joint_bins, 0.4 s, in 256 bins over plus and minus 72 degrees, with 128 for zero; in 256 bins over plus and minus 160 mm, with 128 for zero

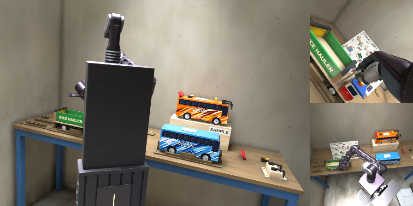R joints 110 -7 -131 98 63 -81 133, 524 38 991, 23 -18 -95, 89 -35 29, 6, tips 13 29 104, 20 47 106, 5 48 105, -8 35 48, -18 34 44. Torso joints 710. Base. Camera -923 189 1358, 90 -37 -20, -36 -93 11

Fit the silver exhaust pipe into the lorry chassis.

126 128 127 127 127 128 129 0 128 128 128 128 128 128 128 128 128 128 128 128 128 128 128 128 128 128 128
